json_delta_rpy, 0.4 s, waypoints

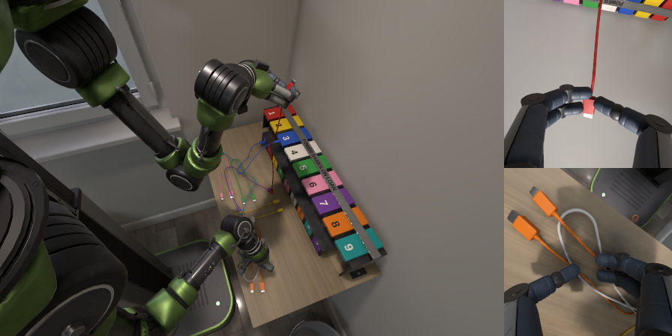R 353 -122 5, 0 0 -100, -60 80 0, 20, tips 0 -19 130, 12 18 131, -12 18 131. L 516 113 531, 86 7 -50, -8 100 0, 6, tips 0 16 127, 12 -4 131, -12 -12 131. Base. Camera 258 -328 910, 20 54 -82, 94 -33 1

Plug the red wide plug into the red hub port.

{"right": {"position": {"x": -0.5, "y": -0.2, "z": 29.9}, "rotation": {"roll": 0.1, "pitch": 0.2, "yaw": 0.0}, "thumb": {"thumb_x": 0.0, "thumb_y": -0.6, "thumb_z": -0.3}, "index": {"index_x": 0.0, "index_y": -0.2, "index_z": 0.2}, "middle": {"middle_x": 0.0, "middle_y": -0.1, "middle_z": 0.2}}, "left": {"position": {"x": 0.0, "y": 0.0, "z": 32.4}, "grip": 0.00, "thumb": {"thumb_x": 0.0, "thumb_y": -6.4, "thumb_z": -2.8}, "index": {"index_x": 0.0, "index_y": 7.1, "index_z": -4.5}, "middle": {"middle_x": 0.0, "middle_y": 6.9, "middle_z": -3.6}}}
